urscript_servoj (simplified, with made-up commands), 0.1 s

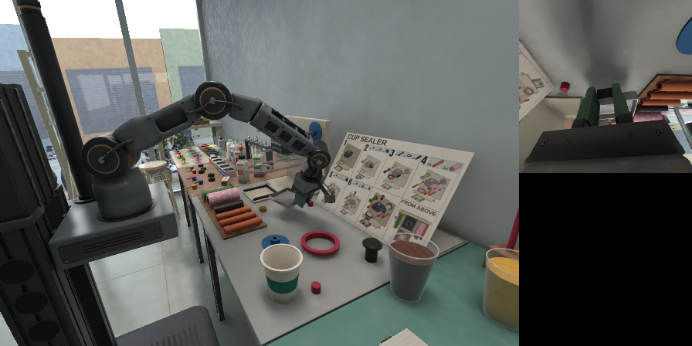R joints 19 61 67 21 64 45, 596 -121 83, -6 36 -93, -97 -24 -4, 23. Torso joints 510. Base. Camera 151 -766 452, 39 87 -32, 90 -43 -7
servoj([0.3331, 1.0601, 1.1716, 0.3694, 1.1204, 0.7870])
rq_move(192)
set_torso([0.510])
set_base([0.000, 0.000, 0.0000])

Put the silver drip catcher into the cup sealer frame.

servoj([0.3058, 0.9977, 1.2472, 0.3954, 1.1539, 0.6395])
rq_move(220)
